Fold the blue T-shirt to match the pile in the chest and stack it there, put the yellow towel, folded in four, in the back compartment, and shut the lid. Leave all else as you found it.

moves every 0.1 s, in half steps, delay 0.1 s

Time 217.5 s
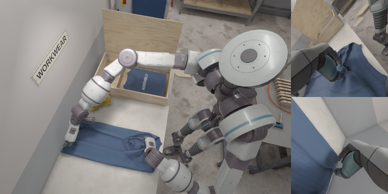C557 R390800361458590509480500402033t521532654i530585655m506585655e487696450 L517803345471596502497501400033t521468654i530415655m506415654e619791267

R529468533501498498500t500498500 L512496502503494492500t500501500m500499500
R531470534501498496500t500498500i500502500m500502500 L514498503503494492500
R531470534501498496500 L514498503503494492500i500499500
R529470531t500498500i500502500m500502500 L513498505501494492500
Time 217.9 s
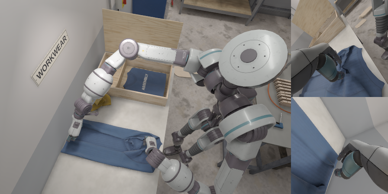C557 R396795367458591508482501402037t521530654i530587655m506587655e488688457 L520803345476597502500503400034t521469654i530415655m506414654e620791267

R529468533499498497500 L511498504501492492500t500501500
R529468533499498496500t501497500m500502500 L512498502503492492500
R522478527i500501500 L510498501502496494500
R511488512
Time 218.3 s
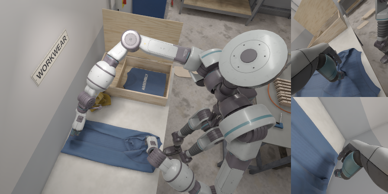C557 R402788374460591507483500401041t521527654i530589655m506589655e491680466 L523802346481598503506504400035t521470654i530414655m506414654e621791267

hold
R499502497
hold
hold
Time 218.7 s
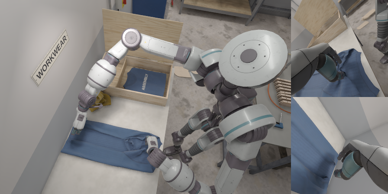C557 R403788375460591508483501401042t522527654i530589655m506589655e491678467 L523802346482598503506504400035t521470654i530414655m506414654e621791267

hold
hold
R500498500
hold
